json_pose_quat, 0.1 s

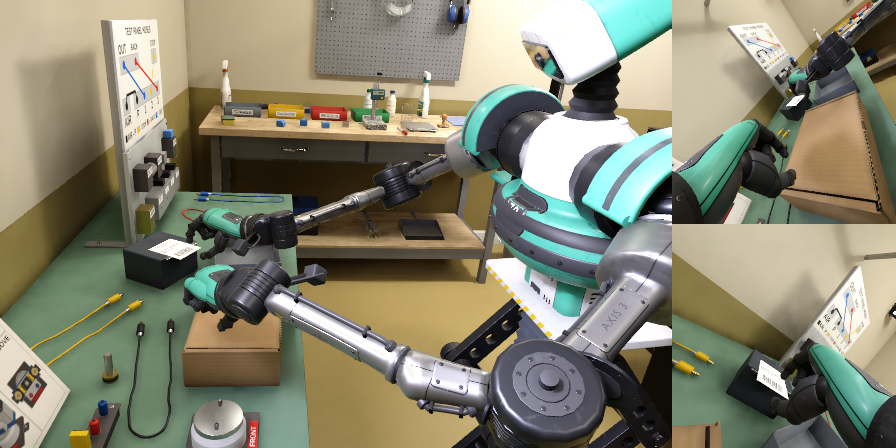R 643 -321 97, 54 -35 -77, 65 -42 64, 17, tips 15 24 124, 15 69 125, 7 44 74, -10 40 66, -21 39 59. L 576 -10 121, 18 -35 -92, -42 82 -40, 9, tips 15 -30 124, 15 -64 125, 6 -44 75, -10 -40 66, -21 -39 60. Base. Camera 512 679 570, -15 -91 -38, -99 14 6
{"right": {"position": [0.643, -0.321, 0.097], "rotation": [0.298, 0.826, 0.450, 0.163], "gripper": 0.017, "thumb": [0.015, 0.024, 0.124], "index": [0.015, 0.069, 0.125], "middle": [0.007, 0.044, 0.074], "ring": [-0.010, 0.040, 0.066], "little": [-0.021, 0.039, 0.059]}, "left": {"position": [0.576, -0.010, 0.121], "rotation": [0.047, -0.231, 0.952, -0.196], "gripper": 0.009, "thumb": [0.015, -0.030, 0.124], "index": [0.015, -0.064, 0.125], "middle": [0.006, -0.044, 0.075], "ring": [-0.010, -0.040, 0.066], "little": [-0.021, -0.039, 0.060]}, "base": [0.000, 0.000, 0.000]}

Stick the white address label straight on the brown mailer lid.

{"right": {"position": [0.646, -0.323, 0.089], "rotation": [0.323, 0.814, 0.448, 0.179], "thumb": [0.014, 0.024, 0.124], "index": [0.015, 0.070, 0.125], "middle": [0.007, 0.043, 0.074]}, "left": {"middle": [0.006, -0.043, 0.075], "little": [-0.021, -0.039, 0.059]}}
